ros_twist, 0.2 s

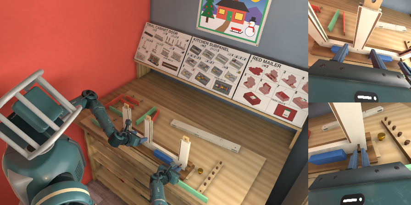R 621 -17 67, 83 38 -42, 42 -91 0, 11. L 498 198 166, 77 35 -53, 41 -91 0, 66. Base. Camera 101 -708 1154, 37 70 -61, 89 -45 3

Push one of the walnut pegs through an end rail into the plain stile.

right_twist: {linear: {x: 0.013, y: 0.008, z: 0.000}, angular: {x: 0.00, y: 0.00, z: 0.00}}
right_gripper: {position: 0.000}
left_twist: {linear: {x: 0.000, y: 0.000, z: 0.000}, angular: {x: 0.00, y: 0.00, z: 0.00}}
left_gripper: {position: 0.066}
cmd_vel: {linear: {x: 0.000, y: 0.000}, angular: {z: 0.00}}
